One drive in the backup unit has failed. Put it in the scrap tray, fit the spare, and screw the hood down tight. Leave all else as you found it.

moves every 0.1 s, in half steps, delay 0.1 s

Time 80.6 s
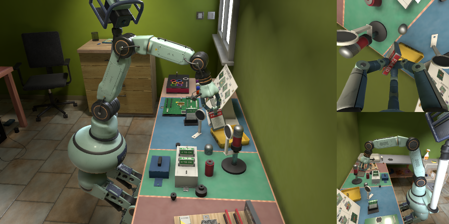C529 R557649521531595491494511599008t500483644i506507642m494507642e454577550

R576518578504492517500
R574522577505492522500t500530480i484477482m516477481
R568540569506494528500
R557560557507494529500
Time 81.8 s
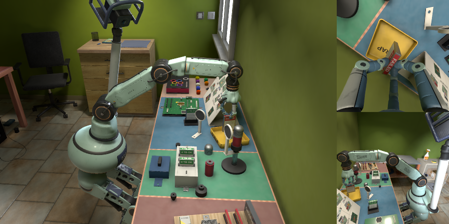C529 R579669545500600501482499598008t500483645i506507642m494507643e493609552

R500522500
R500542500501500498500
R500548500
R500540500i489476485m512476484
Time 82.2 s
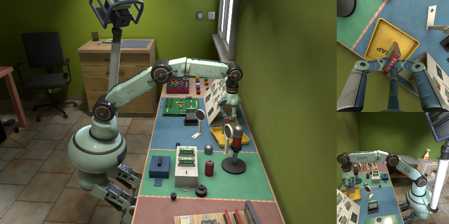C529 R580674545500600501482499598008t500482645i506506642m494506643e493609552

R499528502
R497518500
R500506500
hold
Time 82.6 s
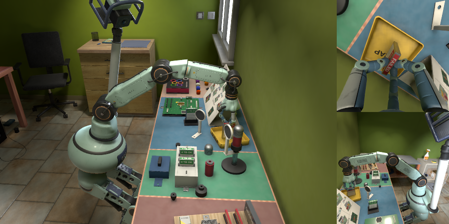C529 R579681546500600501482499598008t500482645i507506642m494506643e493609552

hold
Rt499532478i490476485
R500500500t500525485i489483489m512483488
Rt500509496i496494497m504494497
Rt500499500i501500500m499500500
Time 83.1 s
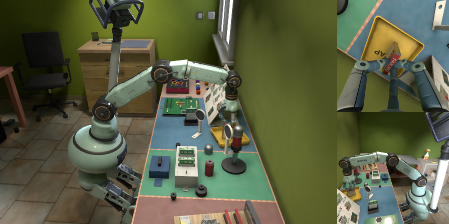C529 R580682546500600501482499598008t500482645i507506643m494506643e493610552

Rt500497500i503501500m497501500
Rt500496500i504502500m496502500
Rt500483500i521510502m479510502
Rt500482501i522510503m478510503
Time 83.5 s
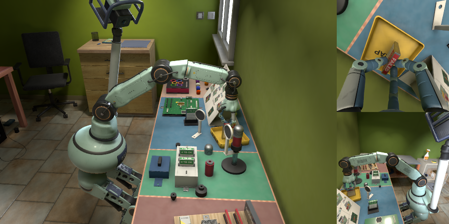C529 R580682546500600501482499598017t500477645i510508643m490508643e493610552

Rt500491501i516508503m484508503
Rm493503501
Ri502501501
R500498500t500501500i501500500
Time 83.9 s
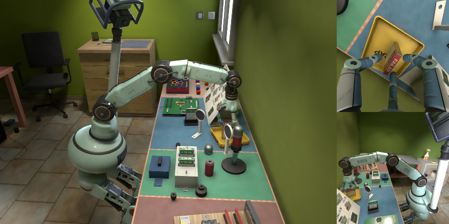C529 R580681545500600501482499598053t500464646i529517646m471517646e493610552

Rm499500500
R500492500
R500472500
R500448500
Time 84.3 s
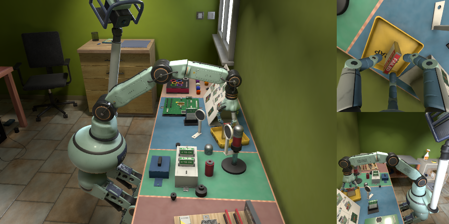C529 R580680545500600501482499598054t500465646i530517646m470517646e493609552

R498424499500500497500
R495408503501502493500
R471414520502504488500
R444432537501506486500
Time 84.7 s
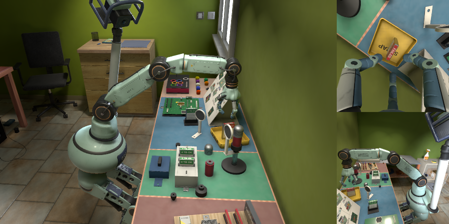C529 R579663546504600501483499599054t500465646i530517646m470517646e490606552

R424456549501506486500
R415474557501504486500
R412488560500504487500
R414494561502504488500
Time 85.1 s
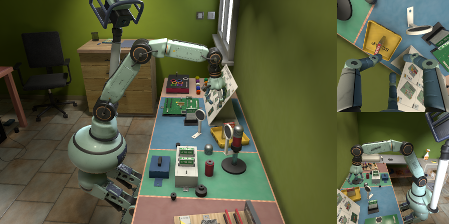C529 R563654557516599502486501599054t500465646i530517646m470517646e469585556

R417500566502506494500
R420504572500506503500
R428510575500504513500
R435518579500504518500
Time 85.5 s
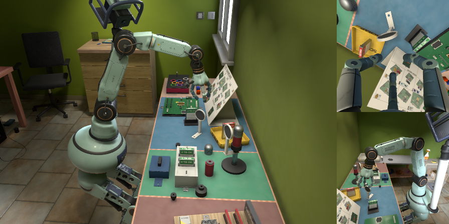C529 R545655572519598501491501600054t500465646i530517646m470517646e450575558

R441528578501506524500
R449538572501508524500
R468558549499506520500
R488570521500502513500
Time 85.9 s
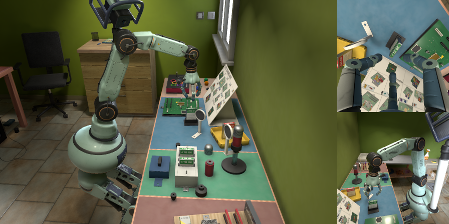C529 R533661588504600500495500600054t500465646i530517646m470517646e450575561

R499548504502502507500
R498518499
R498502499500500500500
hold
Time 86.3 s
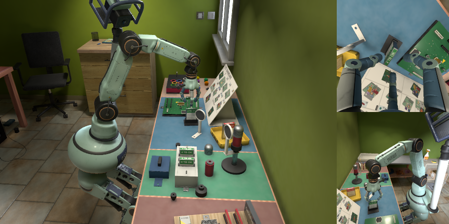C529 R532670589499600500497500600054t500465646i530517646m470517646e455577563

R503502500t500505500i495497500m504498500
R508520499t500511500i490494500m510494500
R513540500500502500500t500511500i490494500
R510548500t500512500i490494500m510494500
